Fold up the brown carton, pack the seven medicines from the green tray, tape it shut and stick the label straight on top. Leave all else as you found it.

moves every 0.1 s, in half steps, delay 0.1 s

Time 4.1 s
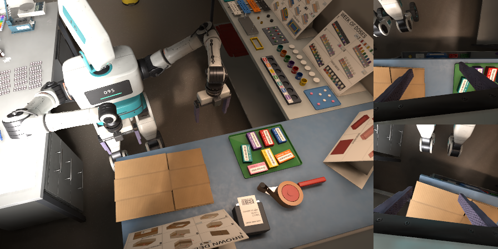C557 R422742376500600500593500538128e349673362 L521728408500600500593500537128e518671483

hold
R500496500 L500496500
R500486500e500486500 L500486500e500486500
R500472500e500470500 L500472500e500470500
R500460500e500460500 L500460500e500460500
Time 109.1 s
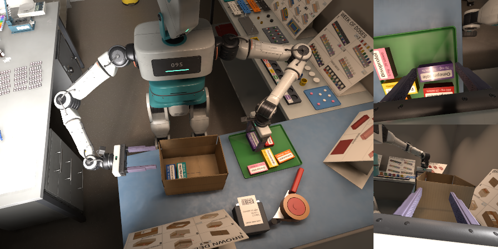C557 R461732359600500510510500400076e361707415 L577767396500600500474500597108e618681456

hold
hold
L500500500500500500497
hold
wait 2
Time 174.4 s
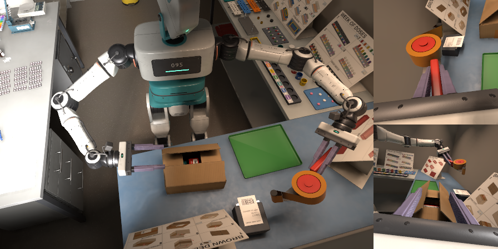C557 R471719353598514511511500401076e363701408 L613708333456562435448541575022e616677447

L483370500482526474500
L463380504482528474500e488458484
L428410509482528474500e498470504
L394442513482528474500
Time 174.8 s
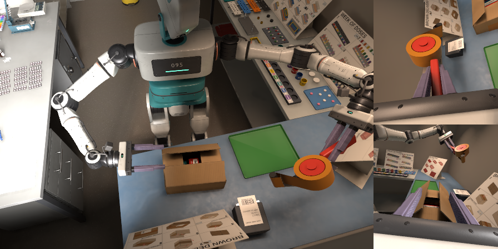C557 R471719353598514511511500401076e363701408 L609680334457565437475559577022e613668440

L376470519483528473500
L370484521483528473500
L369488519484530474500
L368488517484530474500
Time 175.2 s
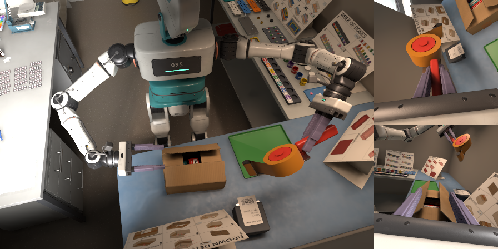C557 R471719353598514511511500401076e363700408 L584672338459567438506570571022e615667444

L368488517484530474500e492484486
L367490520484530474500
L370488521484528474500
L371488518484528474500
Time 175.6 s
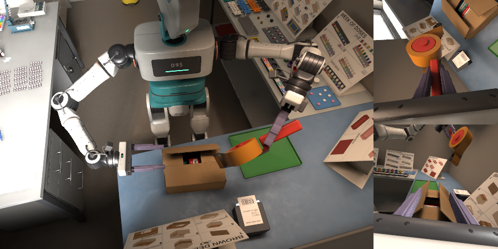C557 R471719353598514511511500401076e363701408 L556671342461569439536573558022e612663439

L371488518484530474500
L369490519486530473500e461462444
L370488521484528474500e450454443
L372488520484528474500e441454441
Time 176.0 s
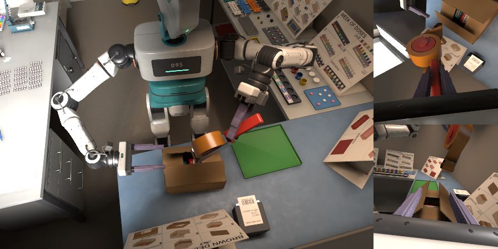C557 R471719353598514511511500401076e363700408 L527669346463570439563567540022e605656428

L381490518485526476500e435458443
L390490514487524478500e433458450
L406490513489522481500e436462462
L425492511492518486500
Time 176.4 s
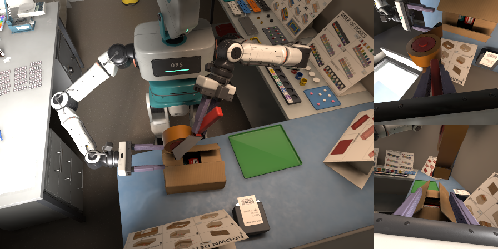C557 R471719353598514511511500401076e363700408 L501667350466571439581555519022e590646415

L459494507495510493500
hold
hold
hold
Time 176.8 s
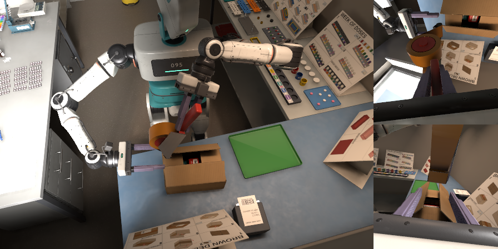C557 R471719353598514511511500401076e363701408 L490666352467572439587549510022e582641411

hold
hold
R504534502 L477518499499500498500
R505566504 L450538496500500493500
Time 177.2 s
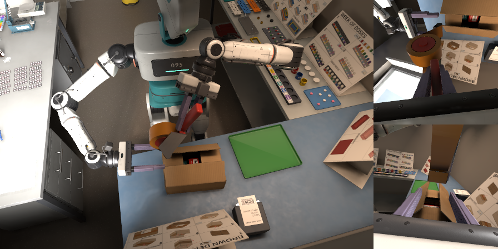C557 R471719353598514511511500401076e363701408 L490666351466572439586549510022e582642411

R501572502 L438548495500500490500
R500560500 L441546496500502490500
R501554502 L449548497501502492500
R500554500 L453554496503500490500
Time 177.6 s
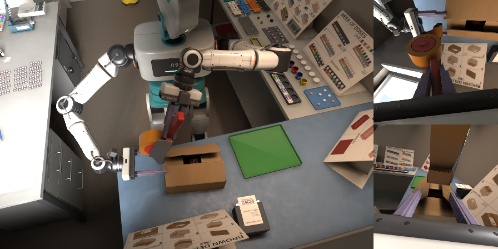C557 R472733354599513511511500401076e365707408 L477677351472574439590541510022e571640405

R500552500 L463562497502500489500
R498552501 L472566498500502490500
R500550503 L480568499501502492500
R500550503 L483566500501500492500
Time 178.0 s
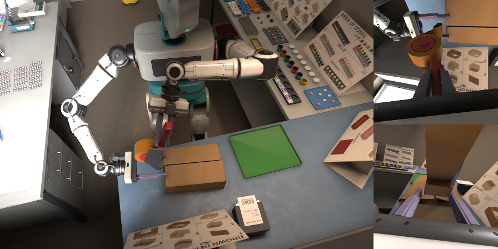C557 R472742353599512511511500401076e368711408 L470692350479577440594533510022e560642400

R498538501 L486562498501500492500
L488560496503500493500
R496534501500502510500 L488558496501500494500
L490554497501500494500
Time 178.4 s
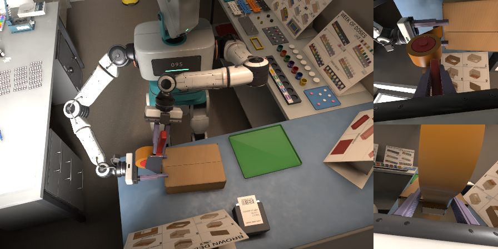C557 R472743353599509511511500401076e370714408 L467705350485579441596527511022e553646396

L502532499
L516510498e512496504
L523498501
L521496502
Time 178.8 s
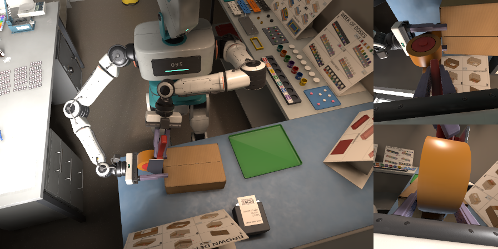C557 R473743353599509511511500401076e370714408 L468711350485579440596526510022e551649395

L517494500
L513488498
L514476500501500494500
L517464500500500497500
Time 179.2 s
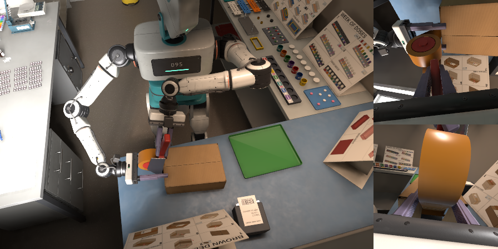C557 R472743353599509510511500401076e370714408 L469709350483578440595529510022e555648396

L519458499500500500500
L522456499500500500500
L530472501500500503500
L543488502499500506500
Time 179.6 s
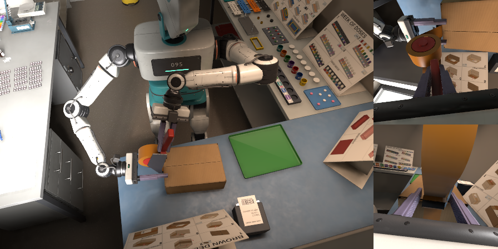C557 R472743353599509510510500401076e370714408 L473701351479577440594533510022e561646398

L561500503500500510500
L579506505501500509500
L587512509500500507500
L589512508500498510500
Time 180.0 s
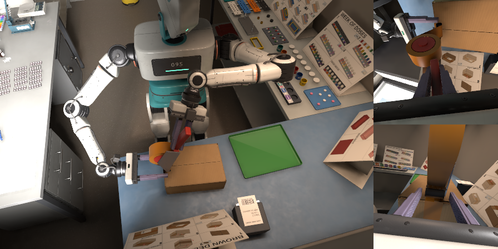C557 R472743353599509510510500401076e370714408 L486700352471574439590543509022e577650404

L596512508500498510500
L601512507501500509500
L602514509500500510500e584536595
L602514509500498510500
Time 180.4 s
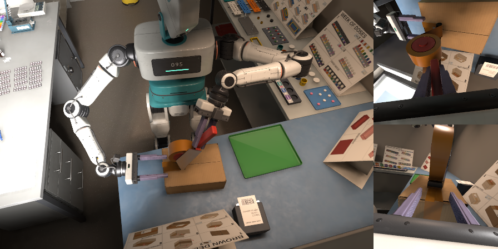C557 R472743353599509510510500401076e370714408 L507701354463570439585552508022e600659419

L602514509501498509500
L599514508500500507500
L601514507499500508500
L601514507500498510500
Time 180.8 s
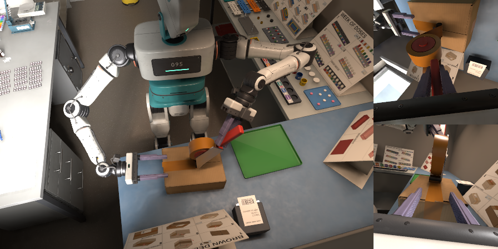C557 R472743353599509510510500401076e370714408 L529703357456565438579561508022e615669443

L602514506500498510500
L601514507500498507500
L598514507499498508500
L591516507499500508500
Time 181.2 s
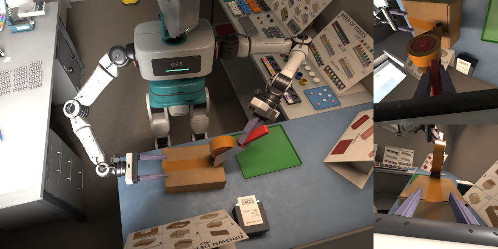C557 R472743353599509510510500401076e370714408 L551706359450559437572569507022e619675465

L571516504499500506500
L549516500
L522524497500498500500
L503532498
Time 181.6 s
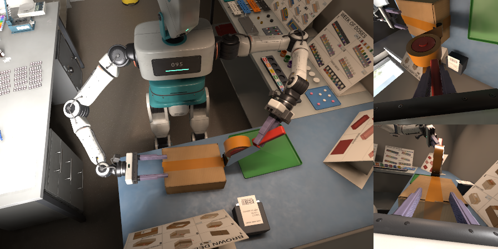C557 R472743353599509510510500401076e370714408 L565709360448557437570571507022e618677475

L485530496
L475522496
L479524495
L488526496
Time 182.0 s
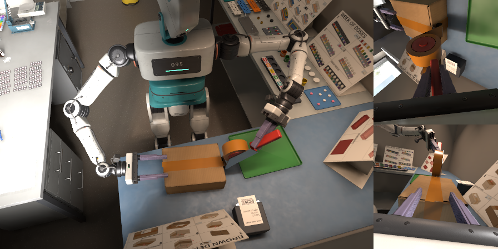C557 R472743353599509510510500401076e370714408 L562716360450558436571570508022e618677475

L492526499
L489520498499502506500
L478502496502502496500
L465484495504502485500
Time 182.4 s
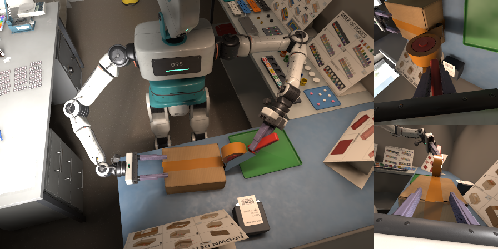C557 R472743353599509510510500401076e370714408 L562722360451559436572569508022e618677474

L459476494503502480500
L463478492502502482500
L474486494501502492500
hold
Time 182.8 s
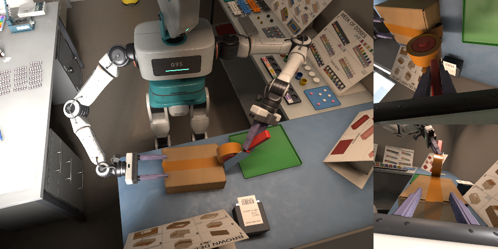C557 R472743353599509510510500401076e370714408 L555718359463569438584554510022e619676466

hold
hold
R496496505499500516500 L506496498
R495464511499500520500 L520492501
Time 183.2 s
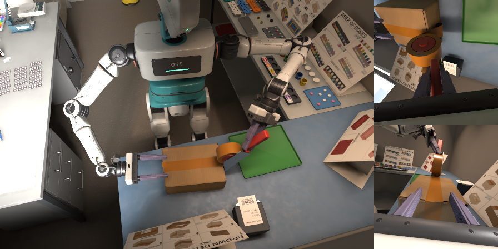C557 R472743354599510510510500401076e370714408 L555717359463569438584554510022e619676464

R495444518497500527500e460430502 L542486504
R498452528495500535500e461420501 L557484508498498504500
R496466532495500538500 L553494506501488512500
R496474532495498538500 L545508505508478521500
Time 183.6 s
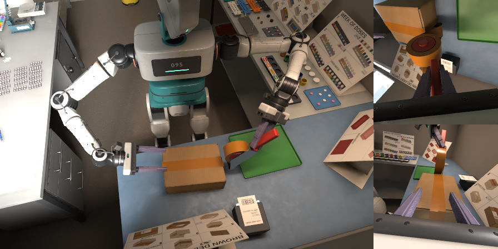C557 R472734358594532510510500401076e362701409 L564715360460568438581557510022e619677470

R493474532495498538500 L545518505515472531500
R495476531497500537500 L552520505517466537500
R497486520499500523500e501474494 L561524506517462542500e496510532
Re500490497 L566526507518458543500
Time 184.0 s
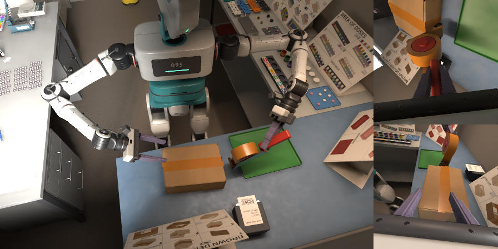C557 R471729365582557508510499401076e358688409 L575719361459565436561572534022e618677477

L566526507518458546500
L567528509520458545500
L569528508520456545500
L569526508520456545500
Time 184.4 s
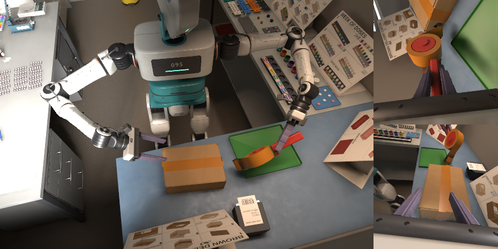C557 R470729365581557509511500401076e359687408 L590725362459561432520579559022e617678483

L569526508518458546500
L569526508517458544500
L569528508517458544500
L569526508518458546500e499506496
